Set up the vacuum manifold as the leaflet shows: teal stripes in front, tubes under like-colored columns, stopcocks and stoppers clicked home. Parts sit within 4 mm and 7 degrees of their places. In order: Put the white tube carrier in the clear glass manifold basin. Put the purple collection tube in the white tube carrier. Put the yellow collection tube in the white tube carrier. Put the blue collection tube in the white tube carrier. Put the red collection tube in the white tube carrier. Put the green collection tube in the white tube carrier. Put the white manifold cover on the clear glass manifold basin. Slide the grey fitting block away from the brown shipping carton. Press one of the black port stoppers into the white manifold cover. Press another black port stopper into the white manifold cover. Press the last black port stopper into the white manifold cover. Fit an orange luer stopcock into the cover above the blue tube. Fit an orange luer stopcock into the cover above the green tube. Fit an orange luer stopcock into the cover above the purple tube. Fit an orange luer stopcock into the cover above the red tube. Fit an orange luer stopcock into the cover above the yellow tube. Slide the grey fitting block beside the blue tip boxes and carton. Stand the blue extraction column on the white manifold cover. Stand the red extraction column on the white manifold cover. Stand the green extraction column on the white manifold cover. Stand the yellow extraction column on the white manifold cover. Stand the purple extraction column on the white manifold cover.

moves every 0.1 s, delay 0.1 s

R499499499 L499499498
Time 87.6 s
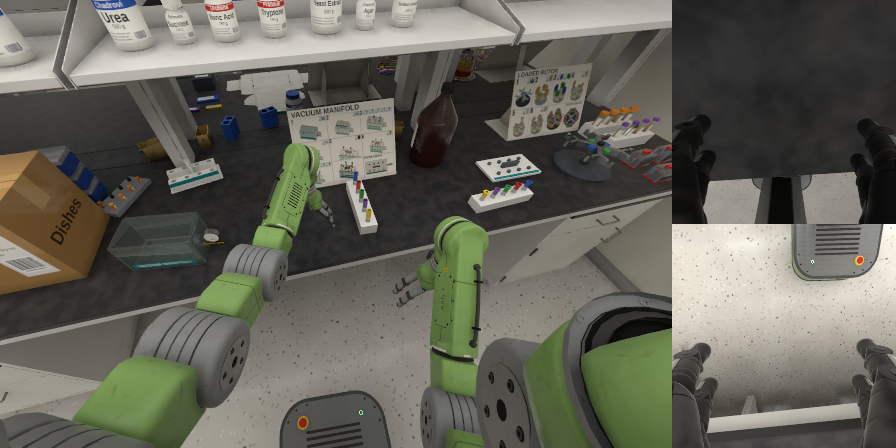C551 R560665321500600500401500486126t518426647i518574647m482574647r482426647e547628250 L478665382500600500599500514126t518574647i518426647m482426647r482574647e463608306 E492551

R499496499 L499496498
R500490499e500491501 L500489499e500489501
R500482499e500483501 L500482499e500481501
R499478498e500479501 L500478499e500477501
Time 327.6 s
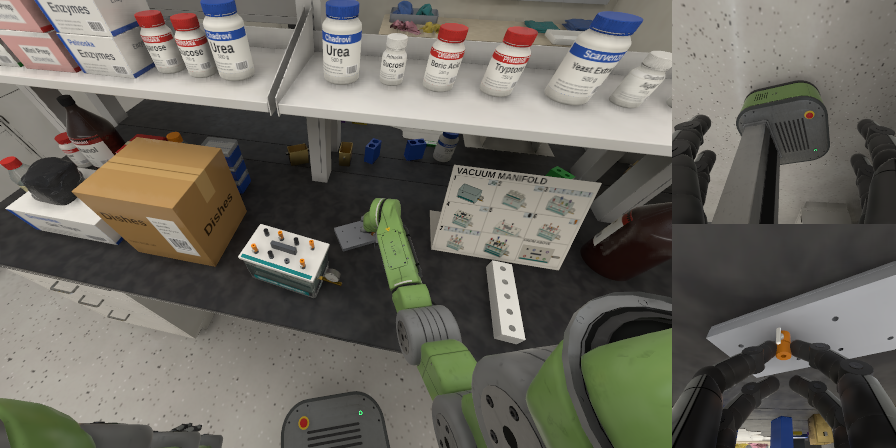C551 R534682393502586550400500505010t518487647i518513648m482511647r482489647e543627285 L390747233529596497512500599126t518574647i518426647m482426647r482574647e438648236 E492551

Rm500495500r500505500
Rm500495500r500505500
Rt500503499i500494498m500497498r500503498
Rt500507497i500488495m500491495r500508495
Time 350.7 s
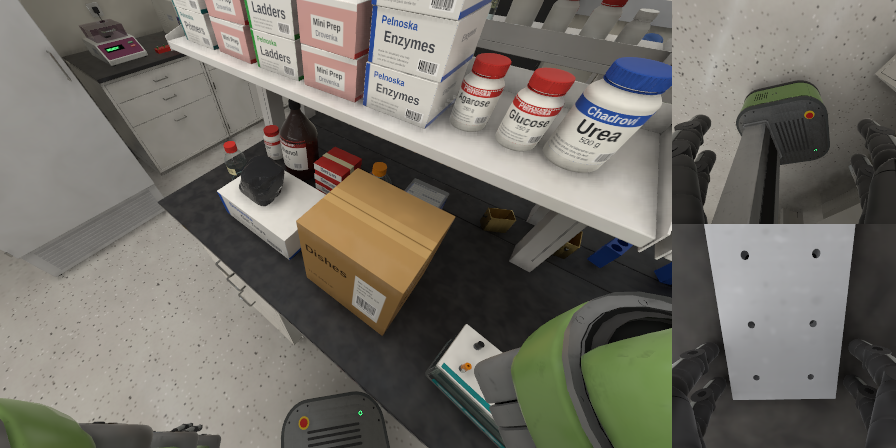C551 R681692272500600500515500599117t519433647i518566646m482566646r482435647e606615260 L389748233529596497512500599126t518574647i518426647m482426647r482574647e436647237 E492551

Rt500504499i500497500m500496500r500502499
Rt500510499i500491500m500491500r500507499
Rt500512500i500487500m500487500r500511500
Rt500509500i500489500m500494500r500505500
Rt500502500i500494500m500495500r500506500
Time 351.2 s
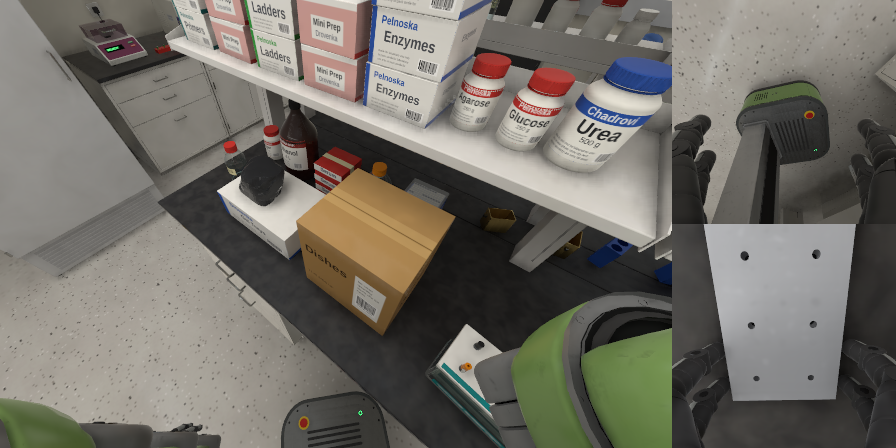C551 R681692272500600500515500599097t519443646i518557646m482556646r482442646e606615260 L389748233529596497512500599126t518574647i518426647m482426647r482574647e436647237 E492551

Rt500498501i500493501m500492501r500508501
Rt500508502i500480501m500479501r500520501
Rt500518502i500468499m500467499r500532499
Rt500521501i500467498m500466497r500536498
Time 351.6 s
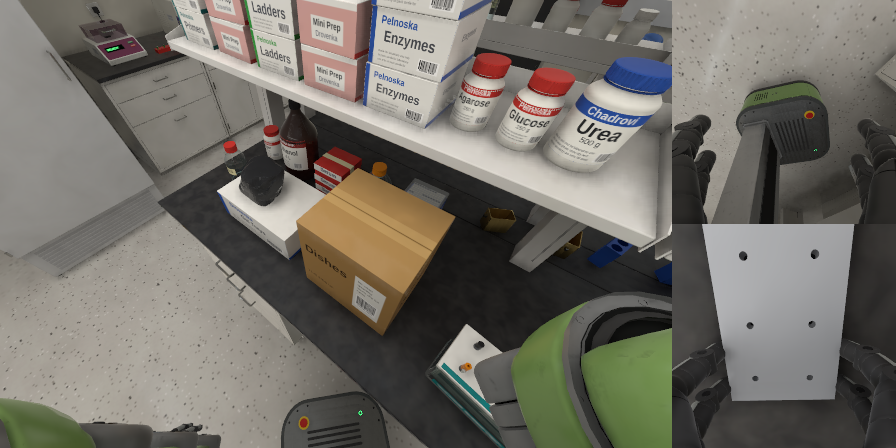C551 R681692272500600500515500599094t519443647i518553647m482553647r482443646e606615260 L389748233529596497512500599126t518574647i518426647m482426647r482574647e436647236 E492551

Rm500468497r500537498
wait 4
R499500499
hold
hold
R498500500
R498499502
R498499505500499500500
R499499507500498500500
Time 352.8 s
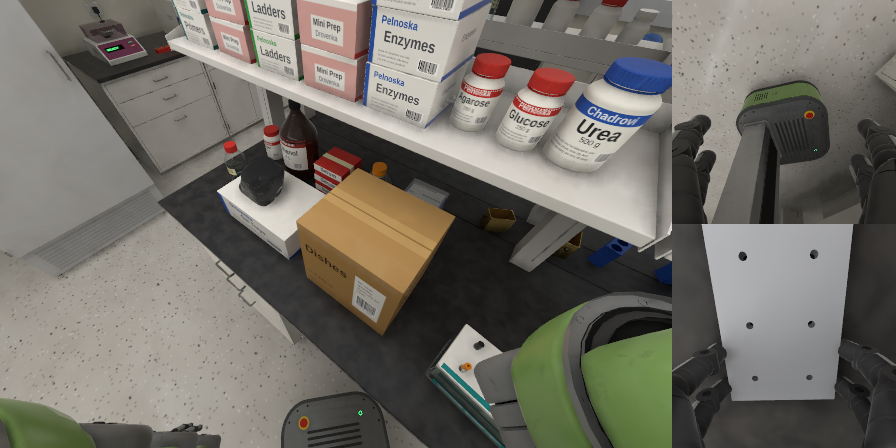C551 R680692273500600500515500599094t518443647i518553647m482553647r482443646e606615260 L389748233529596497512500599126t518574647i518426647m482426647r482574647e436647237 E492551

R499499510500497499500
R498499512500496499500
R497499514500496500500
R497499516500496500500
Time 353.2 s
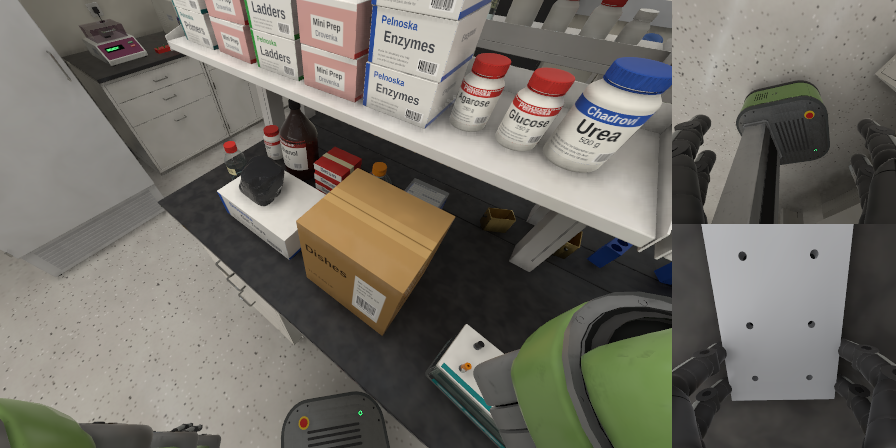C551 R680692278500600500509500600094t518443647i518553647m482553647r482443646e606615262 L389748233529596497512500599126t518574647i518426647m482426647r482574647e436647237 E492551

R496499518500495500500
R495499519500495500500
R494499521500494500500
R493499522500494499500
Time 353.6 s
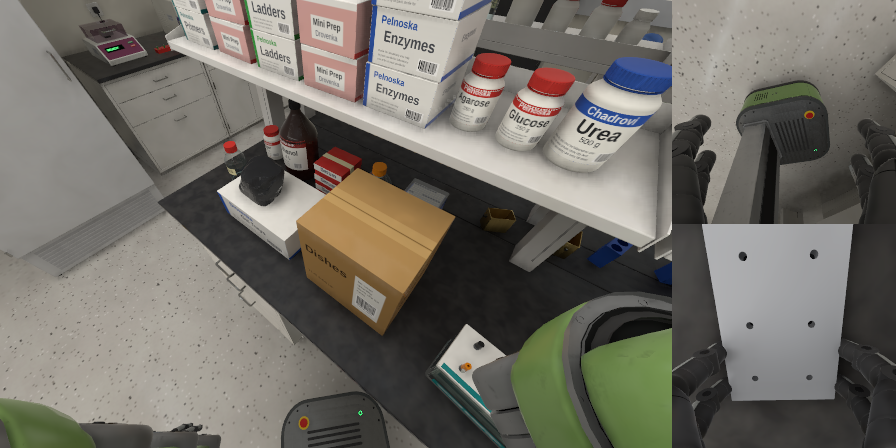C551 R678692286499600500502500600094t518443647i518553647m482553647r482443646e605614266 L389748233529596497512500599126t518574647i518426647m482426647r482574647e436647237 E492551

R492499524500494499500
R491499525500494500500
R490499527500494500500
R489499527500494500500
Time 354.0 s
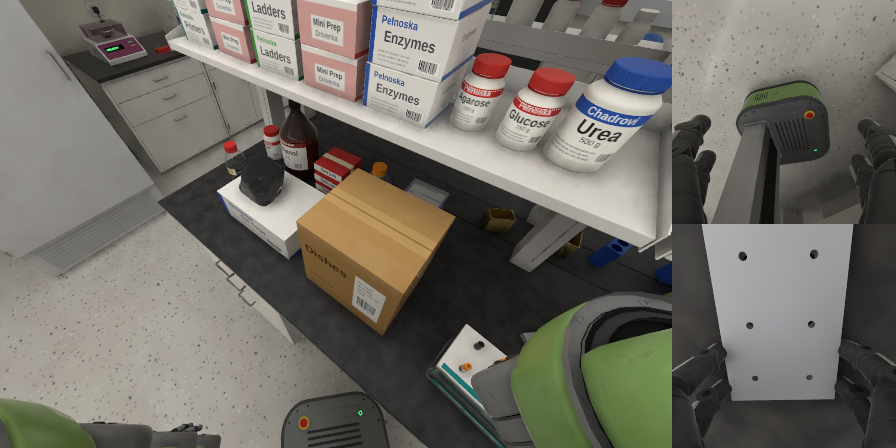C551 R675692296500600500493500600094t518443647i518553647m482553647r482443646e604615271 L389748233529596497512500599126t518574647i518426647m482426647r482574647e436647236 E492551

R487499528501494500500e494498512
R486499529501493500500
R484499529500494499500
R483500529500494499500
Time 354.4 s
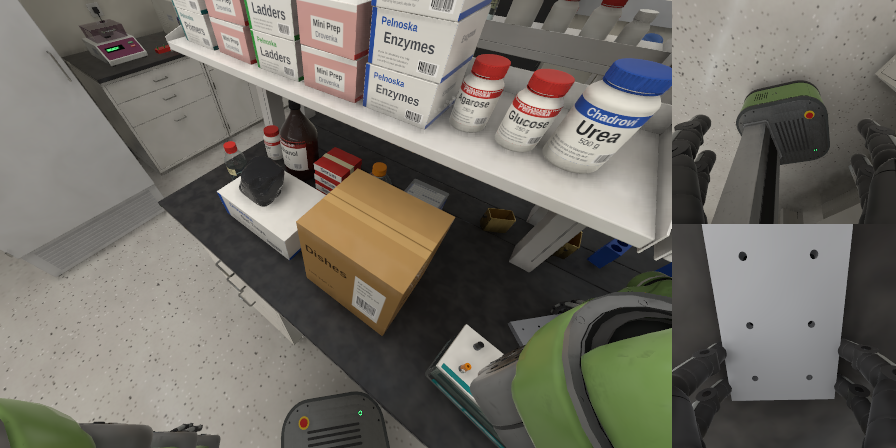C551 R669692308500600500483500599094t518443647i518553647m482553647r482443646e601615276 L389748233529596497512500599126t518574647i518426647m482426647r482574647e436647236 E492551

R482499529500494500500
R482499529500494500500
R481499529501495500500
R480499530501495500500
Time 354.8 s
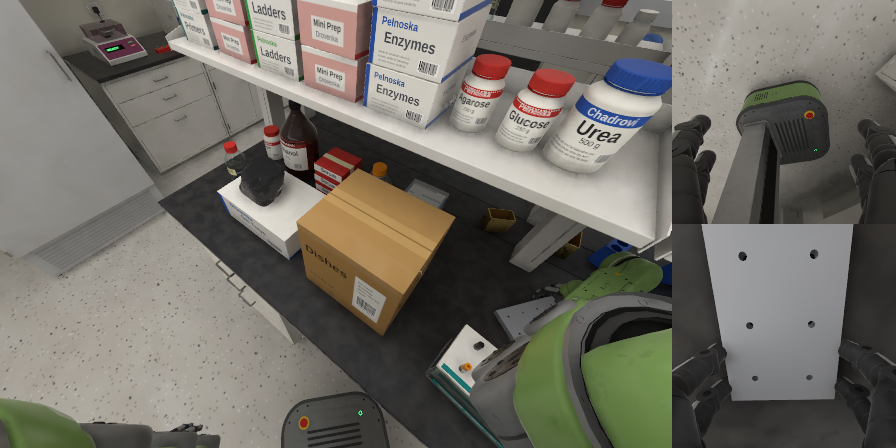C551 R662692321500600500475500597094t518443647i518553647m482553647r482443646e597615281 L389748233529596497512500599126t518574647i518426647m482426647r482574647e436647236 E492551

R478499529500495500500
R478499528500495500500
R477499528500496500500
R477499527501496500500
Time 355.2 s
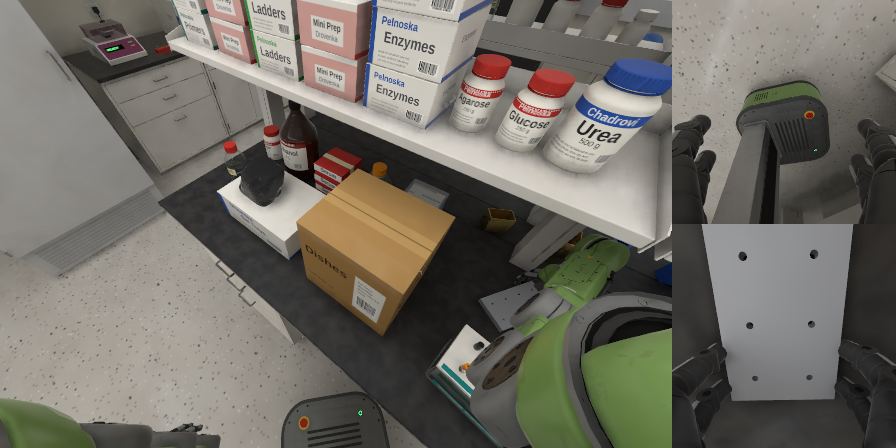C551 R652692335500600499468500595094t518443647i518553647m482553647r482443646e594616287 L389748233529596497512500599126t518574647i518426647m482426647r482574647e436647236 E492551

R477499527501496500500
R477499526500497500500
R477499525500497500500
R476499524501497500500
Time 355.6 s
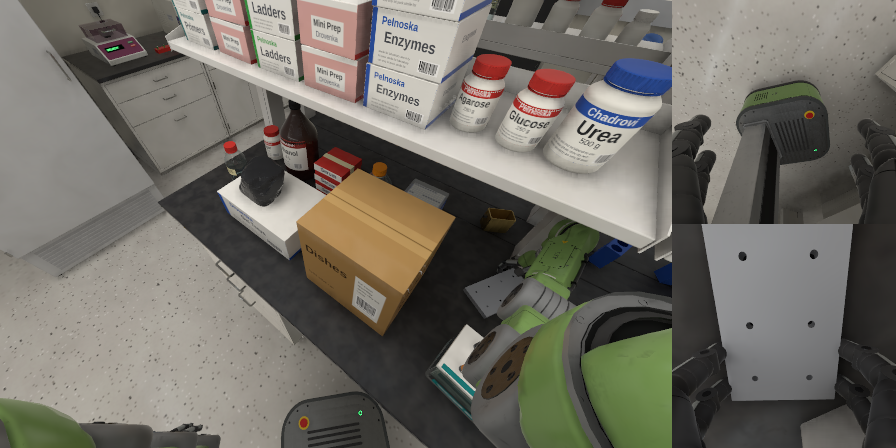C551 R644692344500600499463501593094t518443647i518553647m482553647r482443646e590616292 L389748233529596497512500599126t518574647i518426647m482426647r482574647e436647236 E492551

R476499524501497500500
R477499523500498500500
R478499521500498500500t500519500r500537498
R478499520501498500500
